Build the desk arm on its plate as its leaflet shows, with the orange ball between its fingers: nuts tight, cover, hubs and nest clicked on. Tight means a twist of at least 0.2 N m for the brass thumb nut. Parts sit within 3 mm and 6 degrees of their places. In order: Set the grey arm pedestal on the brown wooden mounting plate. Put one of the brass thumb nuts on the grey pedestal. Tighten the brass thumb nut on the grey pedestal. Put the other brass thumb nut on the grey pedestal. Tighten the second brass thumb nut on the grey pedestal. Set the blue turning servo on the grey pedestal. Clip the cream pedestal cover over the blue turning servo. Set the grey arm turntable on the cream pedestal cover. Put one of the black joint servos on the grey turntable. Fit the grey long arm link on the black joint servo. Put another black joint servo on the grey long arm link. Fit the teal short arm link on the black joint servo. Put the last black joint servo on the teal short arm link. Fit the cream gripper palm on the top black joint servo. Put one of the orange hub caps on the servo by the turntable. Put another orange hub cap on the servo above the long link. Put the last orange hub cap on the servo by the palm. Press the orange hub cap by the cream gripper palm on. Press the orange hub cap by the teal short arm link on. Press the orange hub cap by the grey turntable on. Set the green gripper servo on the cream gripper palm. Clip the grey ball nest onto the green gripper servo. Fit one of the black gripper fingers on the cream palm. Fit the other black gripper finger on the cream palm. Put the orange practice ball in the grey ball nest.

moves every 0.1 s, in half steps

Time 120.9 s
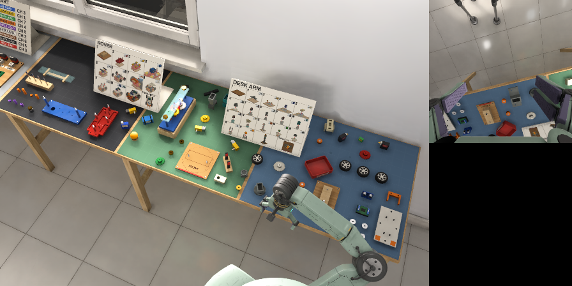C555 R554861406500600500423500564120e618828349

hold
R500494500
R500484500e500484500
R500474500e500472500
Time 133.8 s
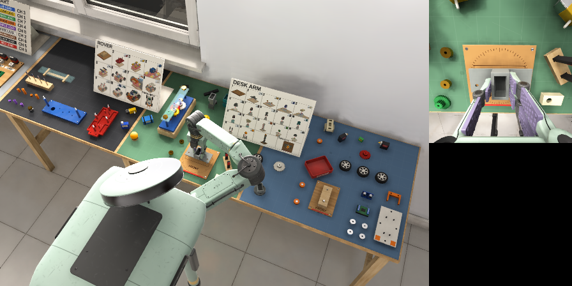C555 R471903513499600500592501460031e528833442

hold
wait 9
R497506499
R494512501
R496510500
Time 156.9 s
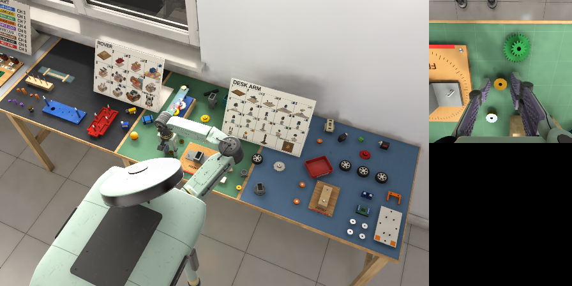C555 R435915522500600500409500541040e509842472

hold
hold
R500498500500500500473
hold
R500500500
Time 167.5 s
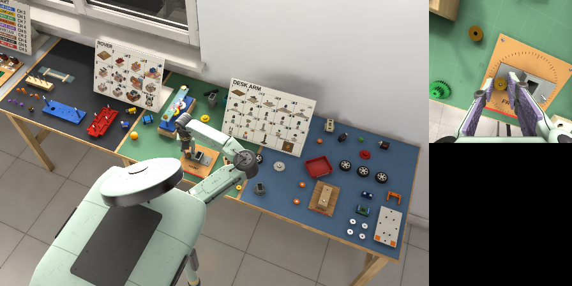C555 R458911515500600500600500506028e524841454

R498500501500396500500
R500502500500396500500
R500502500500396500500
R499500498500396500500
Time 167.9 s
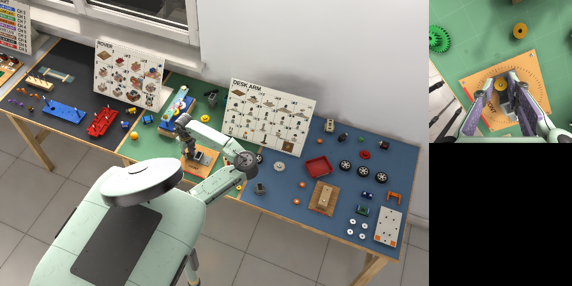C555 R457911515500600500566500575028e524843455

R500498500500396500500e501516502
R500500500500394500500
R500502500500394500500
R500500500502394499500
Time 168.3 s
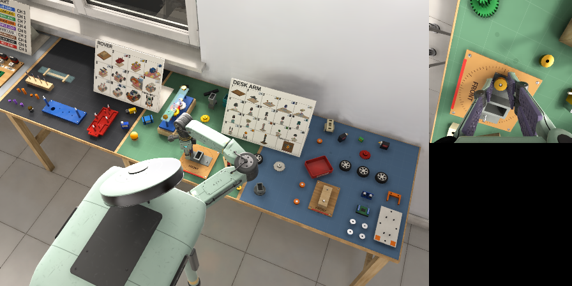C555 R457911515500600500493500600028e524847455

R500500500502396499500
R500500500500396500500
R500500500500394500500
R500500500500396500500
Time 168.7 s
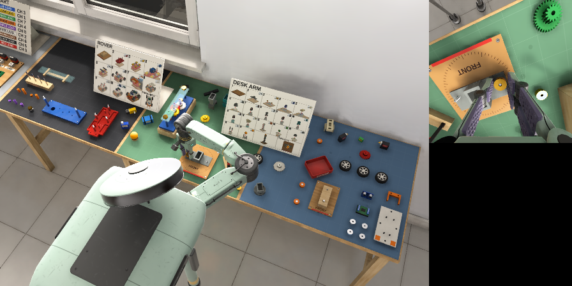C555 R457911515500600500424499565028e525848454

R500500500499394498500
R500500500501396497500
R500500500502394499500e502516499
R500500500500394500500
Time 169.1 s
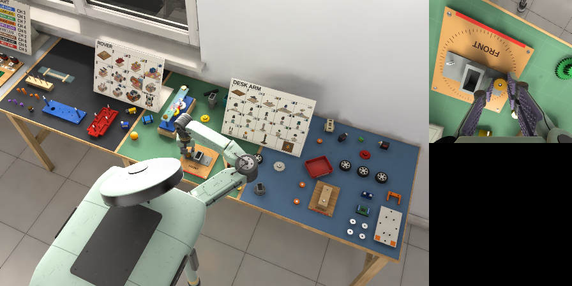C555 R457911515500600501400500491028e525850455

R500500500500402500500
R500500500500440500500
hold
hold
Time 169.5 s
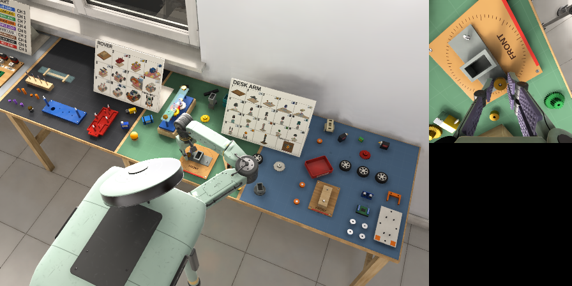C555 R457911515500600500415500447028e525851455

hold
R500500500500500500486
hold
hold
hold
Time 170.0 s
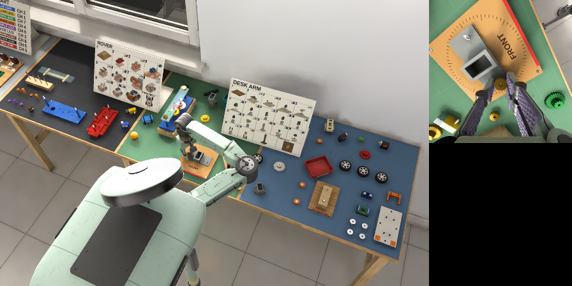C555 R458911515500600500415500447024e525851455

hold
hold
hold
hold
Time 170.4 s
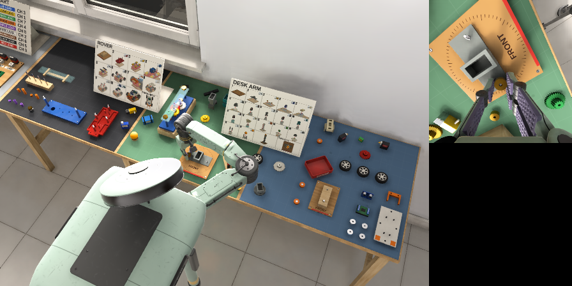C555 R458911516500600500415500447023e525851455

R499500498500524500500
R499500498500566500500
R499500498500594500500
R500500500498604501500
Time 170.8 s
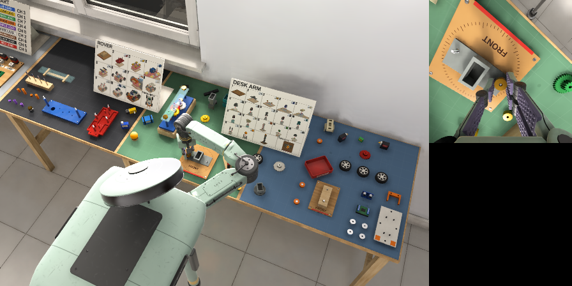C555 R458911515500600501401500487023e525850455

R500500500498604501500
R500500500500604500500
R500500500500606500500
R500500500500606500500e503496497
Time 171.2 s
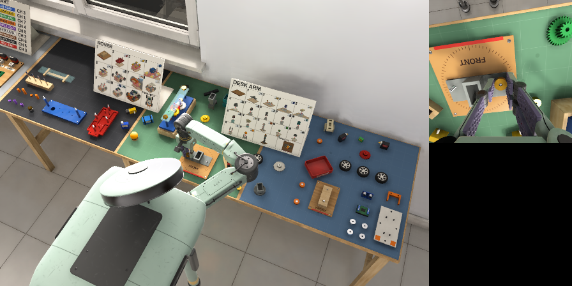C555 R458911515500600500421500561023e524848455

R500500500500606500500
R500500500500604500500
R500500500500604500500
R500498500501606502500
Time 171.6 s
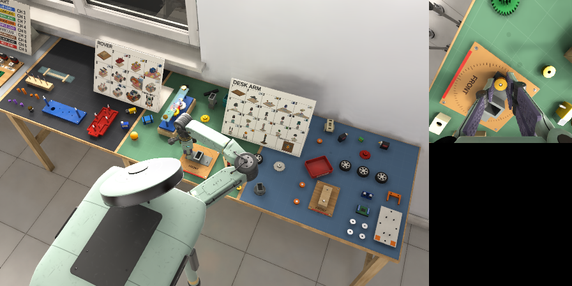C555 R458911515500600500489500599023e524846455

R500498500500604500500
R500498500500606500500e498492501
R500498500500608500500
R500498500500606500500
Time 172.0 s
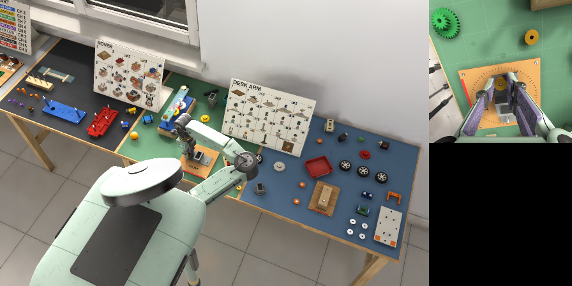C555 R457911515500600500563500577023e524844454

R500498500500606500500
R500498500500606500500
R500498500500606500500
R500498500500606500500e501492497
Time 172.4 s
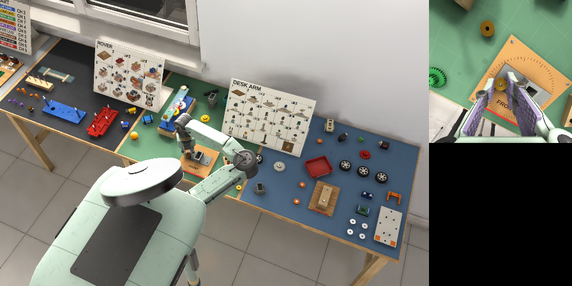C555 R457911515500600500600500508023e523841454

R500498500501604502500
R502498499501606502500
R500498500500604500500
R500498500500606500500
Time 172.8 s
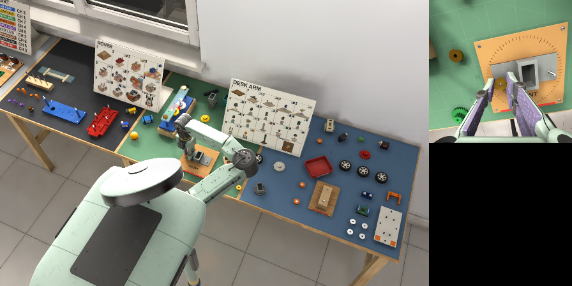C555 R457911516500600500575500434023e523838454

R500498500501604502500
R499498498498604501500
R499498498498604501500
R499498498501604502500e497486497
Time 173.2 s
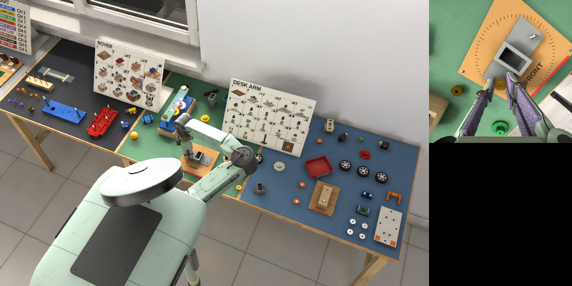C555 R458911516500600500506500400023e522834454

R499498498500582500500
R499498498500540500500
hold
hold
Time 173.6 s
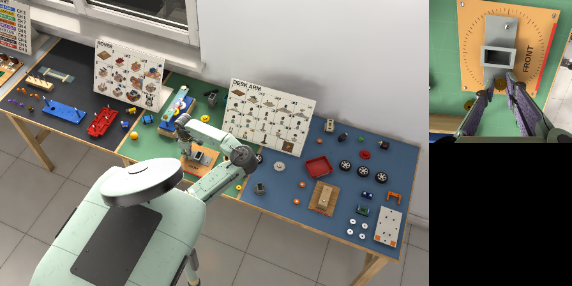C555 R458911516500600501469501405023e521832454

R499498498500500500510
R499498498500500500505
hold
hold
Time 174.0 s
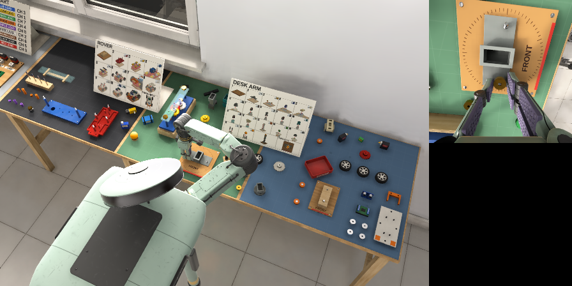C555 R457911515500600501468501405028e521832454

hold
hold
R501502502500492500500
R499502503500454500500
R498500501500416500500
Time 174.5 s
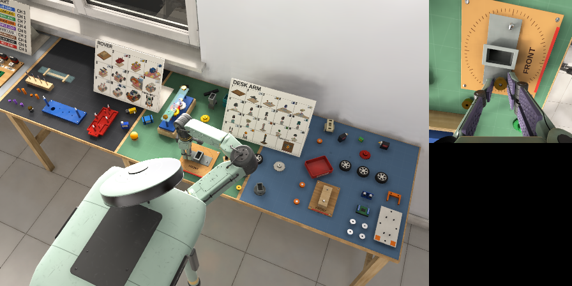C555 R457911516500600501482501402028e522833454

R500500500500398500500
R502500499500394500500
R500500500500394500500
R500500500500396500500
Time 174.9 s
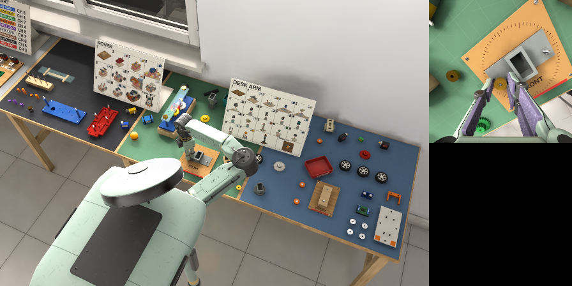C555 R457911515500600500558500418028e523837454

R500500500500396500500
R500500500500392500500
R500500500502394499500e502522504
R500500500502394499500
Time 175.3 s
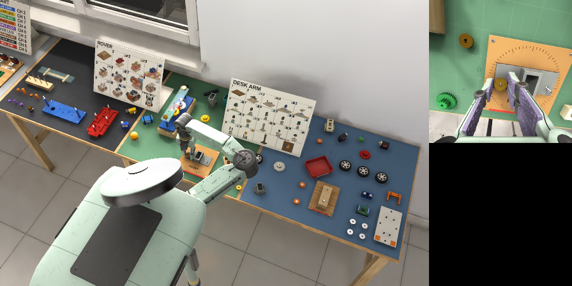C555 R457911516500600500599500484028e524841454

R500500500500394500500
R499500498500396500500
R497500499500396500500
R500500500502396499500
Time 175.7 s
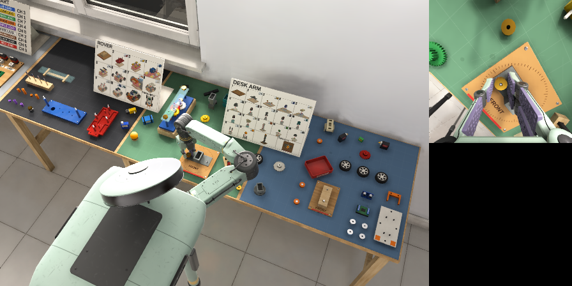C555 R457911515500600500581500559028e524844454

R501500502502394499500
R500500500499396498500
R500500500499392498500
R500500500500394500500
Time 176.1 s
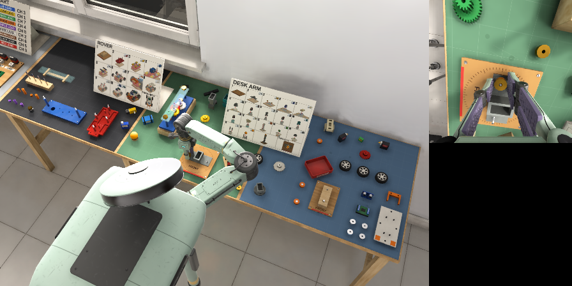C555 R457911516500600500514500599028e524845455

R500500500500394500500
R500500500500394500500
R500500500500394500500e504516498
R500500500500396500500
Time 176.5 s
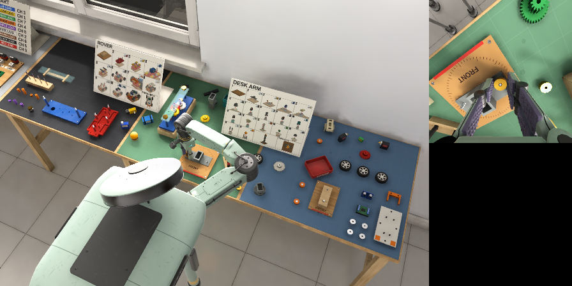C555 R457911515500600500439500579028e525848455

R500502500502394499500
R500500500502394499500
R500500500500392500500
R500500500499394498500
